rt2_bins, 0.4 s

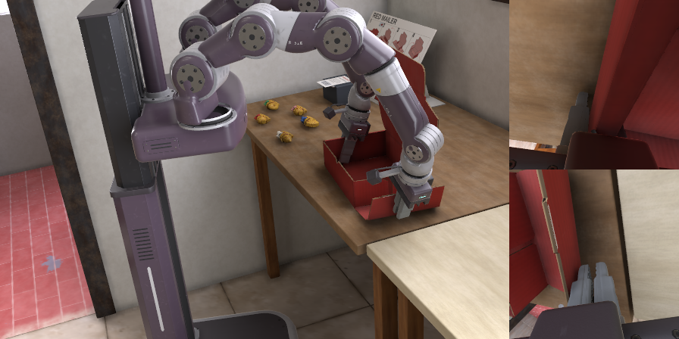R 471 -256 47, -8 41 -91, 20 -89 -41, 7. L 415 125 21, -32 3 -95, 8 -99 -6, 16. Base. Camera 122 -1425 754, 2 90 -43, 99 -8 -11

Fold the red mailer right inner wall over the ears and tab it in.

0 125 139 114 145 134 108 232 128 128 126 128 128 128 221 128 128 128
